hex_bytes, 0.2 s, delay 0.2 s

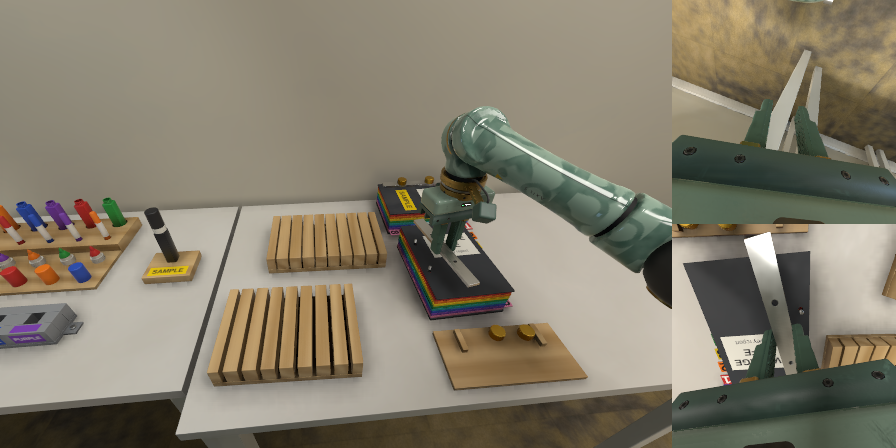R 205 369 419, 0 100 -1, -96 0 -28, 21. L -189 674 83, 18 96 24, -97 21 -13, 28. Base. Head -12 37. Camera 1336, 0 61 80, 100 0 0

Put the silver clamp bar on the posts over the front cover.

7A981783E8047ED866FFF800800800800800800BDA800800800800800
